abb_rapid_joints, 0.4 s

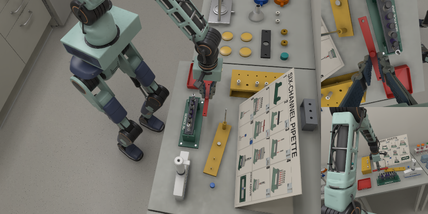R joints 4 36 8 107 -8 38 77, 504 19 131, -1 0 -100, -93 -37 1, 15. Torso joints 381. Base. Camera 808 -535 1079, -38 37 -85, 83 55 -13
MoveAbsJ [4.3,36.0,8.3,106.9,-7.7,38.2,76.9], vmax, fine, tool0;
g_MoveTo 14.8;
Set_torso [380.7];
Set_base [0.0,0.0,0.0];

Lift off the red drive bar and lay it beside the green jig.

MoveAbsJ [-1.7,47.0,6.2,102.2,-8.3,31.3,81.5], vmax, fine, tool0;
g_MoveTo 8.3;
Set_base [-0.2,-0.1,0.0];
